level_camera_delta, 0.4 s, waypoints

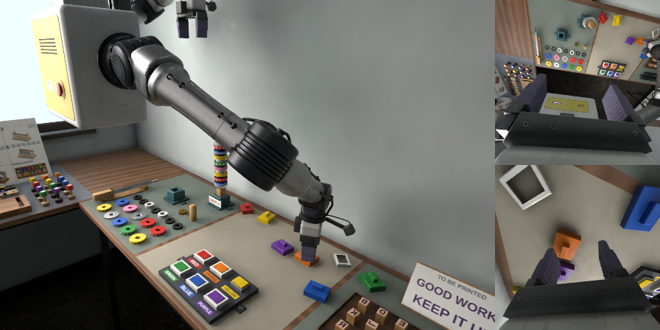R 187 527 769, 0 100 0, -28 0 -96, 65. L -185 -55 1132, 0 100 0, 69 0 -73, 94. Base. Camera 583, 1 34 94, 100 -2 0

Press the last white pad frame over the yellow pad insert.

R603512519500474499500 L500500500
